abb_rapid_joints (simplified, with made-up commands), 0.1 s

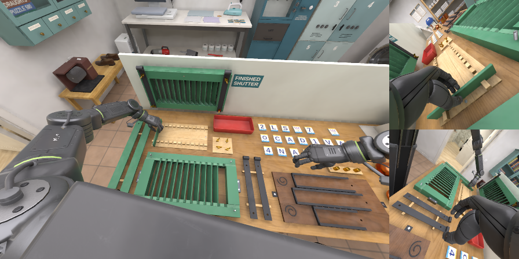R joints 102 89 -117 111 122 -64 -78, 369 -337 233, 0 0 -100, 4 100 0, 40, tips 13 13 104, 20 66 105, 5 66 105, -8 34 56, -18 33 50. L joints 59 49 -93 52 135 -58 -104, 510 337 40, 0 -1 -100, -14 99 -1, 13, tips 12 -26 104, 19 -52 105, 5 -53 106, -8 -34 55, -18 -33 50. Torso joints 830. Base. Camera 124 16 689, 56 13 -82, 22 -98 0
T_ROB_R: MoveAbsJ [101.8,88.9,-116.9,111.1,122.1,-63.6,-78.4], v10, fine, tool0;
T_ROB_R: g_MoveTo 40.4;
T_ROB_R: Set_thumb [12.7,12.7,104.1];
T_ROB_R: Set_index [19.6,66.0,105.0];
T_ROB_R: Set_middle [5.3,65.6,105.3];
T_ROB_R: Set_ring [-8.3,33.7,55.7];
T_ROB_R: Set_little [-17.5,32.6,49.9];
T_ROB_L: MoveAbsJ [59.5,48.9,-93.3,51.9,135.4,-57.7,-104.0], v10, fine, tool0;
T_ROB_L: g_MoveTo 13.2;
T_ROB_L: Set_thumb [12.5,-26.3,104.4];
T_ROB_L: Set_index [19.5,-51.5,105.3];
T_ROB_L: Set_middle [5.4,-52.7,105.8];
T_ROB_L: Set_ring [-8.1,-33.9,55.2];
T_ROB_L: Set_little [-18.1,-32.8,50.3];
Set_torso [830.0];
Set_base [0.0,0.0,0.0];

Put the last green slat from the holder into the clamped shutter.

T_ROB_R: g_MoveTo 40.5;
T_ROB_R: Set_thumb [12.8,12.6,104.1];
T_ROB_R: Set_middle [5.3,65.8,105.8];
T_ROB_R: Set_ring [-8.3,33.8,56.0];
T_ROB_R: Set_little [-17.3,32.6,49.8];
T_ROB_L: g_MoveTo 2.7;
T_ROB_L: Set_thumb [12.5,-31.2,104.4];
T_ROB_L: Set_index [19.5,-46.6,105.3];
T_ROB_L: Set_middle [5.4,-46.7,104.8];
T_ROB_L: Set_ring [-8.1,-33.6,54.6];
T_ROB_L: Set_little [-17.9,-32.9,50.4];
Set_base [-0.1,0.0,0.0];
